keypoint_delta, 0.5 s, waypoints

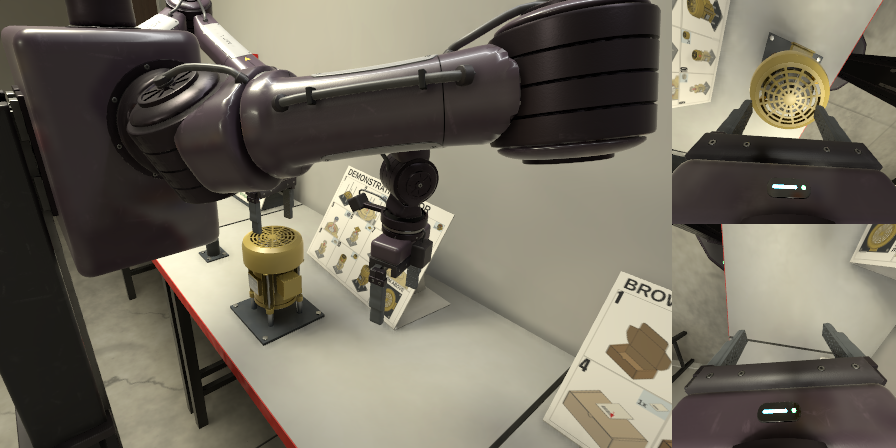R 106 394 546, 0 100 0, 59 0 81, 110. L -133 386 819, 0 100 0, -58 0 -81, 90. Base. Camera 635, 1 43 90, 100 -2 0

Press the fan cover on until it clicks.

R496499499500501501500500501 L462466625489500483513500517 B500500500
